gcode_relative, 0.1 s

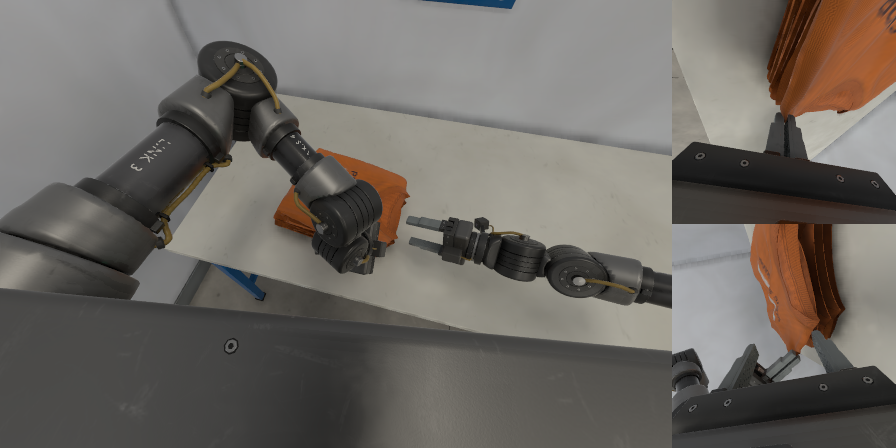R 405 -159 137, 39 86 -34, -14 -31 -94, 75. L 369 -74 112, 40 -42 -82, 88 -8 47, 3. Base. Head 5 60. Camera 117 5 646, 50 4 -87, 9 -100 0

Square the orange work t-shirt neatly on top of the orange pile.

T1 G91 G1 X0.0 Y0.0 Z0.0 A0.0 B0.0 C0.0 S76.0
T2 G91 G1 X1.1 Y0.1 Z3.1 A0.0 B0.0 C0.0 S4.8
